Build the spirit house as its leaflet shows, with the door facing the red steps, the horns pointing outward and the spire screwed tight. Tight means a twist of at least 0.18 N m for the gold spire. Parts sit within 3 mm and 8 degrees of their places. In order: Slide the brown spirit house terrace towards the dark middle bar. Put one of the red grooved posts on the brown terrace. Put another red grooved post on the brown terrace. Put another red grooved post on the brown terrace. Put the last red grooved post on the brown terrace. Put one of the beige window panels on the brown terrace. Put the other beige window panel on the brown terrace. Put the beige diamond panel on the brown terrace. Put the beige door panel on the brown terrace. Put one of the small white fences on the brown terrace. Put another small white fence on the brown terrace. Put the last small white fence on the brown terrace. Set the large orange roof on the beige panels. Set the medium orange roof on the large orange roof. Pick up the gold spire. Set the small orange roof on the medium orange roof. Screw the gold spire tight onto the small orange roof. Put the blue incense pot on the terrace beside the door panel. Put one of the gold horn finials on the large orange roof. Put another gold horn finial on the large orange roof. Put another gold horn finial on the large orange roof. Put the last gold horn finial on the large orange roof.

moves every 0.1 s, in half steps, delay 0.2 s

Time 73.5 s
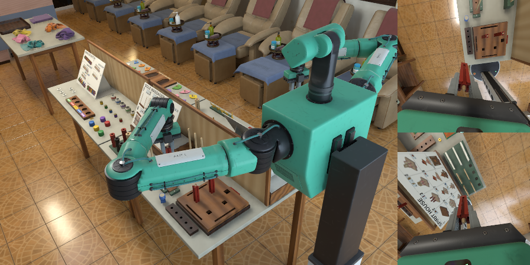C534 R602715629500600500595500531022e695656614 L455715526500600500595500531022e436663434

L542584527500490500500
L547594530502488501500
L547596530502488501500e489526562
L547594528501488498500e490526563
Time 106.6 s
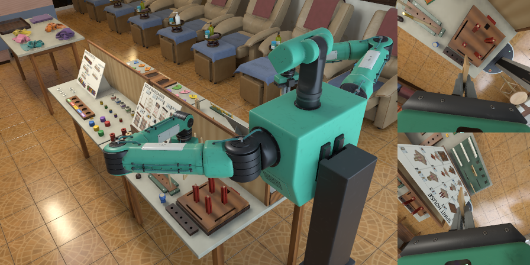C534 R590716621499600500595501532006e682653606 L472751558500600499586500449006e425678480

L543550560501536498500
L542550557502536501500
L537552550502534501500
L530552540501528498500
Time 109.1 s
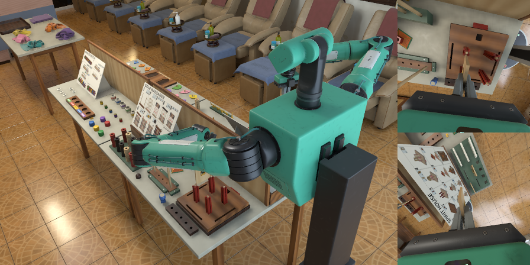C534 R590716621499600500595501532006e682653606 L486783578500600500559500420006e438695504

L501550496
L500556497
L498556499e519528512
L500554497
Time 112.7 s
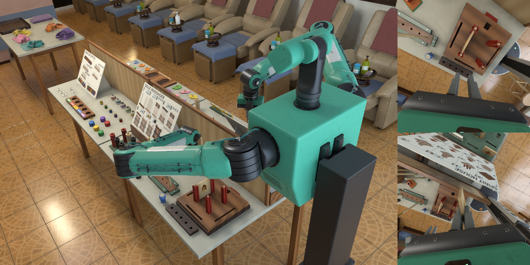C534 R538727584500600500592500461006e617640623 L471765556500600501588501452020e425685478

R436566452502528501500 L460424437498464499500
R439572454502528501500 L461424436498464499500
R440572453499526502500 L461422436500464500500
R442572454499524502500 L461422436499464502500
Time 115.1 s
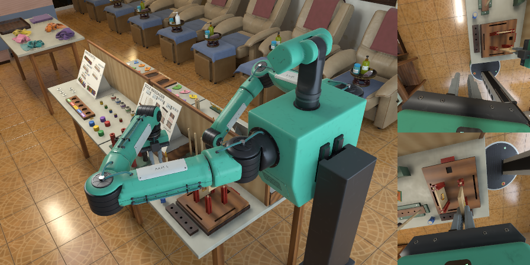C534 R500775556500600500560500420006e563673607 L444716515500600499595500532020e425666424

R505532504
R505528504
R504524501
R503522500
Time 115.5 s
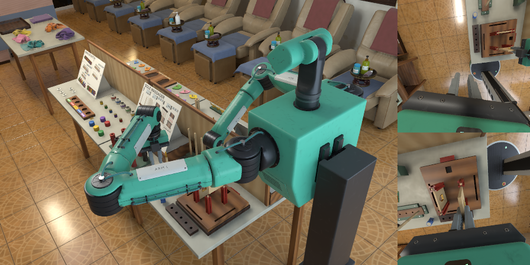C534 R500781556500600499560499420006e563677606 L444716515500600499595500532020e425666424

R501530498500500503500
R504544498
R506552499
R503554500
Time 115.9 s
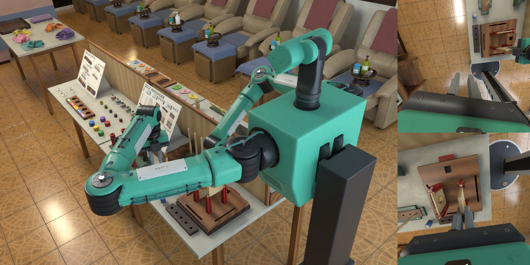C534 R500788556499600499560500420006e562683605 L444716515500600499595500532020e425666424

R503554500
R503554500
R503552500
R503546500
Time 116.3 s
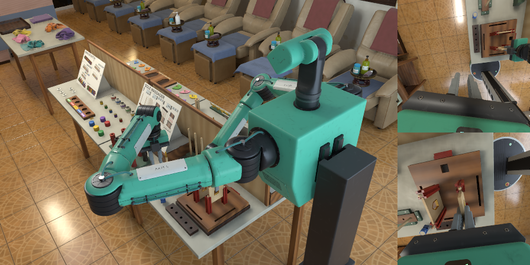C534 R500799556499600499560500420006e562691602 L444716515500600499595500532020e425666424

R503536500
R503524500
R503510500
hold
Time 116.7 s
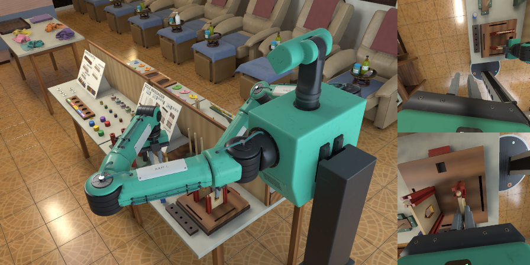C534 R500809556499600499560500420006e561697600 L444716515500600499595500532020e425666424

hold
hold
R503498500
hold
hold
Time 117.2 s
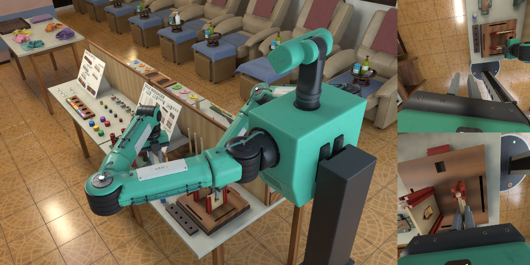C534 R500809556499600499560500420006e561697600 L444716515500600499595500532020e425666424

hold
R503498500500500500514
hold
hold
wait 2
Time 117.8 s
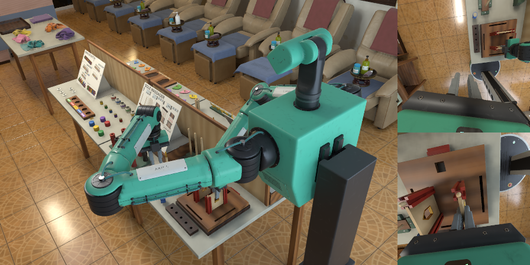C534 R500809556499600499560500420006e561697600 L444716515500600499595500532020e425666424

hold
R503490500
R504472498
R507446500
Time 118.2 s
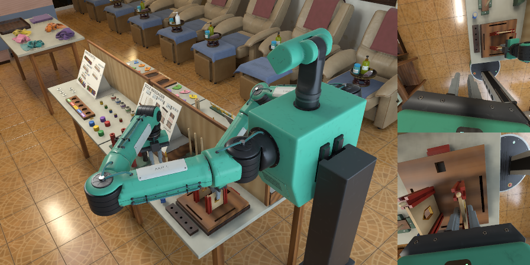C534 R500809556499600499560500420020e561697600 L444716515500600499595500532020e425666424

R511418506
R522402514500496500500
R541404526500484500500
R558414539501476498500
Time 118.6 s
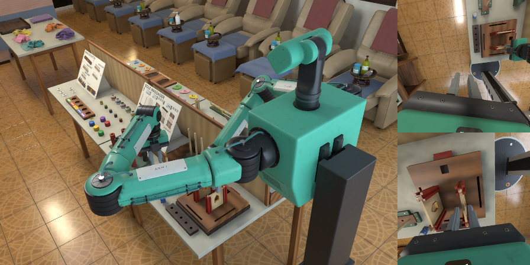C534 R503791558499600499562500422020e564686606 L444716515500600499595500532020e425666424

R566422545501472498500e559428544
R571426546501472498500e566428542
R572426547498472499500e572430537
R572426547498472499500
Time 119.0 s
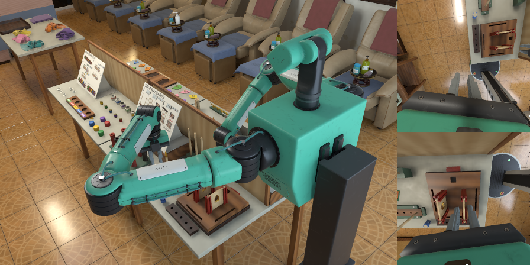C534 R515776567499600500575501434020e577670616 L444716515500600499595500532020e425666424

R571426548501472498500
R572428547501472498500
R571428548500470497500
R572428547500470497500
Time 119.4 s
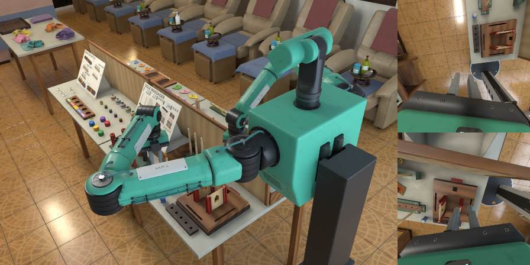C534 R529760577499600500587501451020e595656622 L444716515500600499595500532020e425665424

R574430548501476498500e602448507
R574436551500478500500e607452500
R576444552498474499500
R579448552500470497500
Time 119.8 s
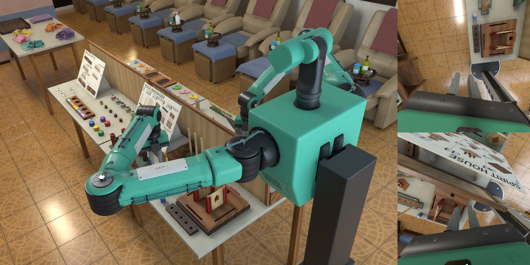C534 R546744589499600499596501471020e618645624 L444716515500600499595500532020e425666424

R580450553501468498500e624506491
R584450555501468498500e629520484
R585450556501468498500e622512474
R585448556501468498500e611504466
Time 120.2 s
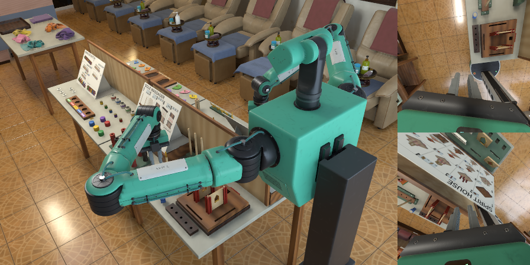C534 R563734600500600499600500494020e645645621 L444716515500600499595500532020e425666424

R582448557501468498500e604506461
R581448556501468498500e597512458 L501498498
R581450556500470497500e587520458
R574454551500472497500e572522461
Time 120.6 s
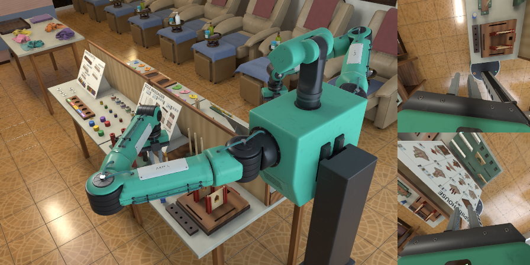C534 R578724611499600500599501515020e669646613 L444716515500600499595500532020e425666424

R557466538501480498500e550516470
R538478523501488498500
R517490510501494498500
R503496502
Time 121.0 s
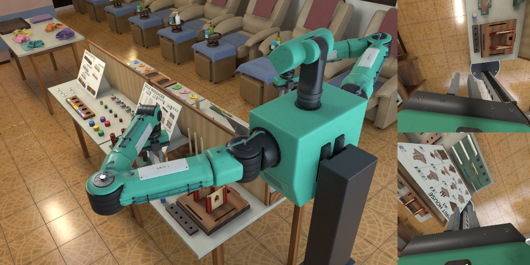C534 R590716620500600500595500531020e682651606 L444716516500600499595500532020e425666424

hold
hold
hold
hold
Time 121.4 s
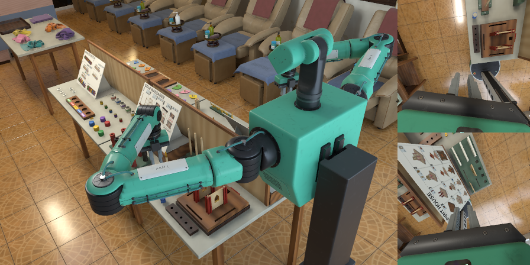C534 R590716620500600500595500531020e682651605 L444716516500600499595500532020e425666424

hold
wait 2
R501500496 B501495495
B503484485
B505471473
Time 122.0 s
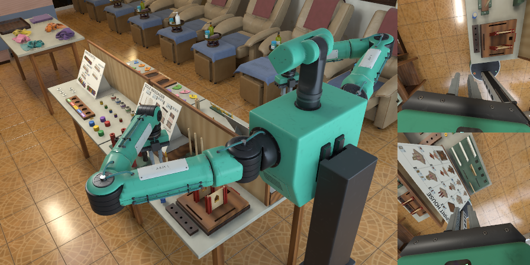C534 R590716620500600500595500531020e683651605 L444716516500600499595500532020e425666426

B507459462
R516504511 B509449453
B510441446
B509438443
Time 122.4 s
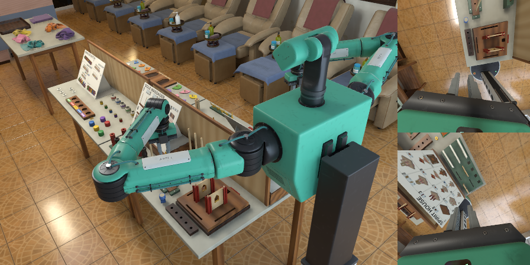C534 R612716627501600500597499523020e708651605 L457717537500600500597500523020e433666455

B509437442
B509440444
B509446449
B507454456
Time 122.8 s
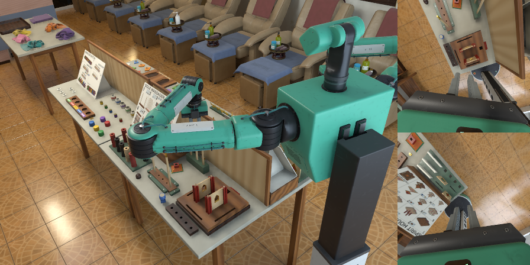C534 R658716639500600500600500506020e748651600 L491716576500600499600500506020e451666497

B506464466
B504477478
B502490490
hold
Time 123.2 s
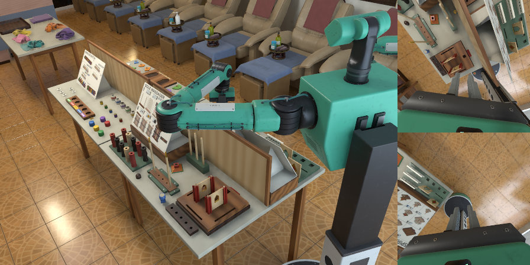C534 R691717642500600500600500494020e771651594 L517716599499600499600501494020e465666521

hold
hold
hold
hold
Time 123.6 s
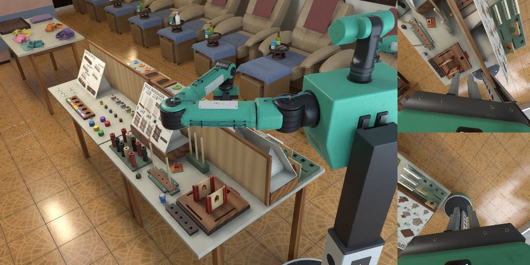C534 R691716640501600500600499493020e772651593 L516716599500600499600500494020e466666522

hold
hold
hold
hold
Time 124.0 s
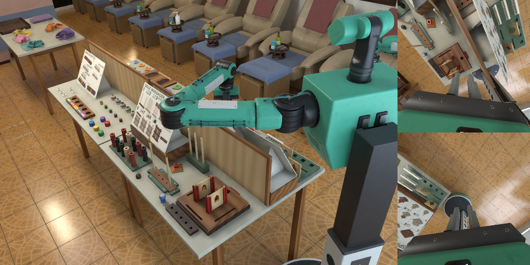C534 R693717641500600500600500493020e772651593 L518716600500600499600500493020e466666522

hold
R485516494500496500506
R468534489500492500500
R448552484500486500500e468506550
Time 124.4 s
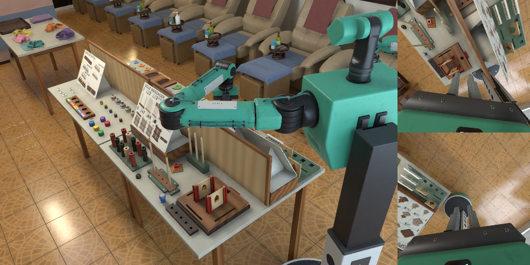C534 R691717641500600500600500494020e771650594 L518716599500600499600500494020e466666522

R433564480500484500500
R424572476500482500500
R422572475502482501500
R424572476501482502500
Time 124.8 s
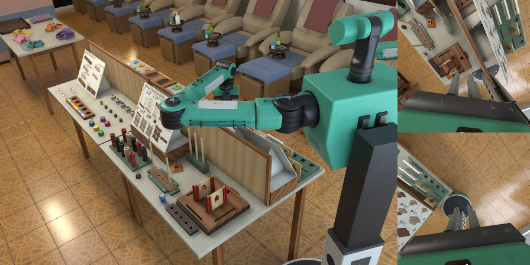C534 R678731637501600500600499505026e762651607 L518716600500600499600500493020e466666522

R426572476499482502500
R426572476500482500500e417520573
R425574478502482501500e409526569
R425574478501480502500e410536561
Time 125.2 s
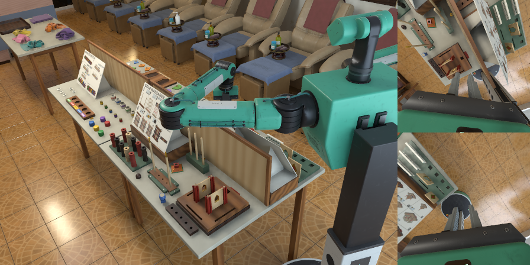C534 R663745633501600500599499517026e746655623 L518716599500600499600500493020e466666522

R425572478499480502500e409540555
R425572478499482502500
R426572476502482501500
R426572476502482501500
